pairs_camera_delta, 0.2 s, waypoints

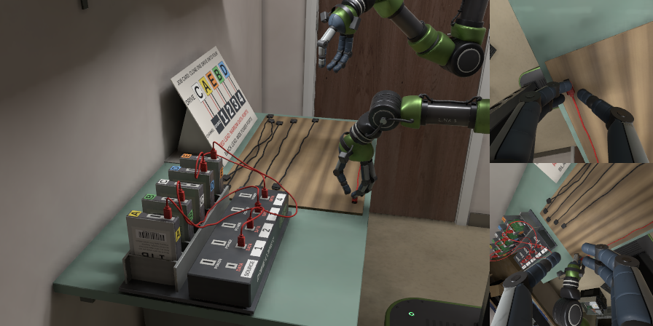R 221 -262 1411, -31 92 22, 70 7 71, 31, tips 0 -25 146, 12 24 147, -12 24 147. L 279 70 1368, 2 93 37, -77 -22 60, 13, tips 0 17 145, 12 -8 147, -12 -17 147. Base. Camera 690, -2 -90 -43

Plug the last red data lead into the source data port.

R: position x=+0 y=+0 z=+0 rotation rx=+0.2 ry=+0.0 rz=+0.4 grip=+1 thumb thumb_x=+0 thumb_y=+0 thumb_z=+0 index index_x=+0 index_y=+0 index_z=+0 middle middle_x=+0 middle_y=+0 middle_z=+0 | L: position x=-2 y=+11 z=+1 rotation rx=-0.1 ry=-0.1 rz=+0.2 grip=-1 thumb thumb_x=+0 thumb_y=+0 thumb_z=+0 index index_x=+0 index_y=+0 index_z=+0 middle middle_x=+0 middle_y=+0 middle_z=+0 | base forward=+0 left=-1 turn_left=+0.0
